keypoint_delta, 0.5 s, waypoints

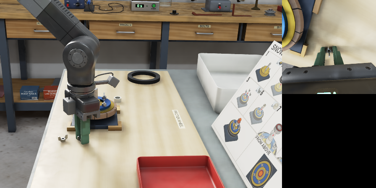R -137 475 877, -1 100 0, 56 0 -83, 20. Base. Camera 500, 1 37 93, 100 -4 0

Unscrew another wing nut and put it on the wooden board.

R500492500500501500500501500 B500500500
